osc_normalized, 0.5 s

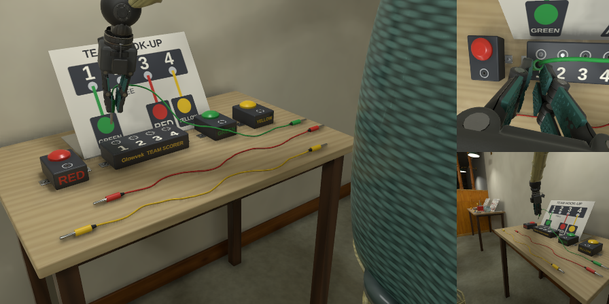R 770 246 169, 22 11 -97, -25 -95 -17, 13. Camera -206 616 513, 73 -53 -43, -60 -80 -1

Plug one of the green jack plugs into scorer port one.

[0.057, -0.020, -0.157, -0.301, -0.221, 0.307, 1.00]
